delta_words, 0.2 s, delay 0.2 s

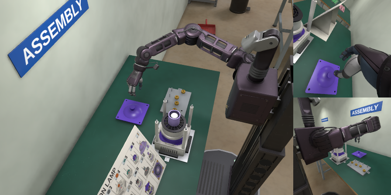R -82 917 870, 1 100 -1, -58 0 -81, 41, tips 12 13 104, 20 66 106, 5 66 106, -8 34 55, -18 32 50. Base. Camera 1124, -3 74 67, 100 3 0

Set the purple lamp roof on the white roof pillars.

R left 37 down 87 away 18 cw 6 close 1t500500500i500500500m500500500r500500500l500500500 B500500500
